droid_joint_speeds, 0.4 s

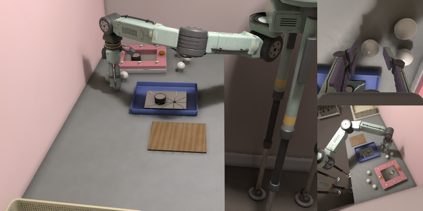R joints -46 108 98 82 -109 -85 -40, 809 52 57, 0 0 -100, 12 -99 0, 51. Torso joints 580. Base. Camera 433 1373 860, 12 -81 -57, -99 -14 -2

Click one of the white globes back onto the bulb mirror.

[0.01, -0.05, 0.08, 0.03, 0.04, 0.09, -0.01, 0.57, -0.001, 0.000, 0.000, 0.000]
